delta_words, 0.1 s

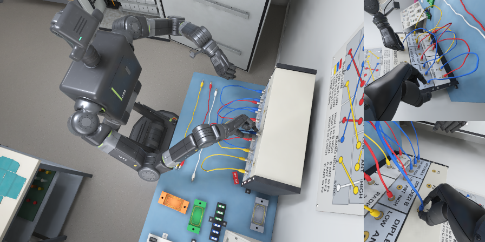R 185 863 251, 84 44 -33, 37 -1 93, 3, tips 14 34 124, 16 60 125, 7 45 63, -10 43 56, -22 42 51. L 133 914 559, 77 64 1, -2 0 100, 12, tips 15 -28 125, 15 -66 125, 6 -44 74, -10 -40 66, -21 -39 60. Base. Camera 1150, -11 93 34, 99 12 0

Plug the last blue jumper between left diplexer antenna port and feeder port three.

R left 3 up 3 away 1 tipleft 1 open 1t500499500i500502500m500500500r500500500l500500500 L right 0 close 1t500500500i500500500m500500500r500500499l500500500
